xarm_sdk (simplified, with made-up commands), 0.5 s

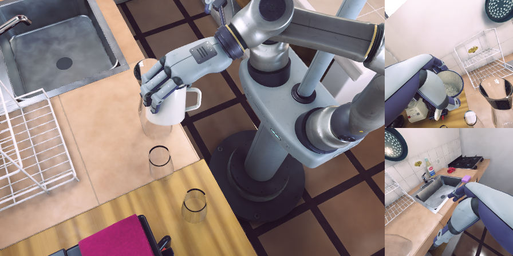R 312 -245 232, 67 27 -69, 31 -95 -7, 106, tips 16 -12 136, 28 115 137, 6 116 138, -18 116 134. L 536 54 321, 43 -10 -90, -90 -10 -43, 68, tips 17 -8 137, 26 -90 138, 6 -94 138, -15 -91 134. Camera 681 416 893, -24 -41 -88, -88 47 2
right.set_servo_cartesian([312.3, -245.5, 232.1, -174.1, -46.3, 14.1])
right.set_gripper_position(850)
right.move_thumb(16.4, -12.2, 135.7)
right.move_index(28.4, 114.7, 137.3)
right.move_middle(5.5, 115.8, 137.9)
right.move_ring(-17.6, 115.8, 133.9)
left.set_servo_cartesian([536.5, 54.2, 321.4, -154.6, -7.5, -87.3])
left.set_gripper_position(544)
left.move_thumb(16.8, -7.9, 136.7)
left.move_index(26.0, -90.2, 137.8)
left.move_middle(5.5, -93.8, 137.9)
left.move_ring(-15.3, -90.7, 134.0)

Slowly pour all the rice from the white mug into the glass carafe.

right.set_servo_cartesian([312.3, -245.5, 232.1, -174.1, -46.4, 14.1])
left.set_servo_cartesian([515.4, 39.7, 317.3, -149.5, 7.8, -90.7])
left.set_gripper_position(426)
left.move_thumb(18.3, -36.9, 133.7)
left.move_index(25.1, -74.9, 136.0)
left.move_middle(5.5, -84.3, 136.0)
left.move_ring(-15.4, -86.8, 133.8)
